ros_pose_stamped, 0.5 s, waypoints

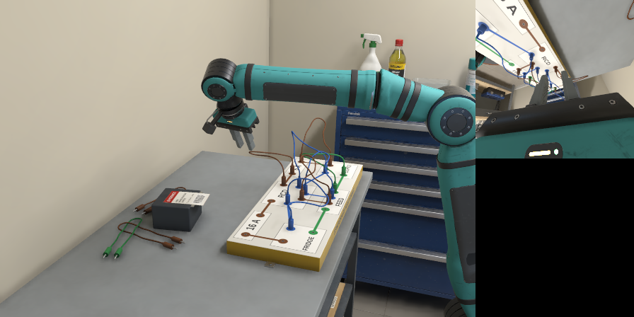R 657 -237 229, -28 -38 -88, 80 -60 0, 27. Base. Camera 721 1123 703, -3 -93 -35, -100 4 -1
pose: {position: {x: 0.6569, y: -0.2366, z: 0.2289}, orientation: {x: 0.867, y: 0.434, z: -0.219, w: 0.109}}
gripper: {position: 0.0267}
base: {forward: 0.0000, left: 0.0000, turn_left: 0.000}

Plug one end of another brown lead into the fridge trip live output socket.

pose: {position: {x: 0.8574, y: -0.2817, z: 0.1618}, orientation: {x: 0.882, y: 0.471, z: 0.020, w: -0.009}}
base: {forward: -0.0002, left: 0.0002, turn_left: 0.000}
